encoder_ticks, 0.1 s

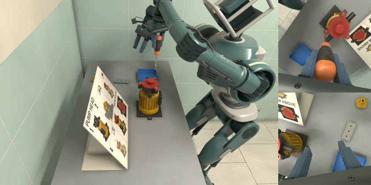R joints 98 77 -71 125 -84 90 30, 403 -286 279, 39 15 -91, 35 -94 0, 56. L joints 119 -7 -77 75 -64 102 -162, 344 -124 370, 1 -6 -100, 94 34 -1, 29. Torso joints 322. Base. Camera 644 824 808, -18 -78 -59, -98 20 3
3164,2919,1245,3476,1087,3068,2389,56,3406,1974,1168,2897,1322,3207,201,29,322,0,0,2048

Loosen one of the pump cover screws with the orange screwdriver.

3164,2919,1246,3475,1088,3069,2390,56,3407,1973,1168,2893,1321,3208,197,0,322,0,0,2048
